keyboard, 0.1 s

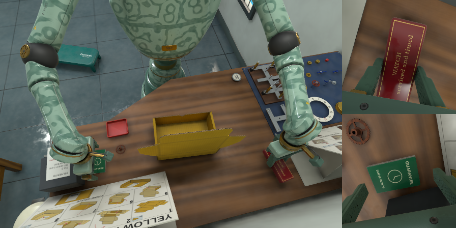R -258 709 151, -1 100 2, 12 2 -99, 105. L 405 701 156, 11 96 -25, -95 2 -32, 51. Base. Camera 757, 2 90 44, 100 -2 0

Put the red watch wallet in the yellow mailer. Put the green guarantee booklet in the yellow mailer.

R> a1 f11 w3 L> x10
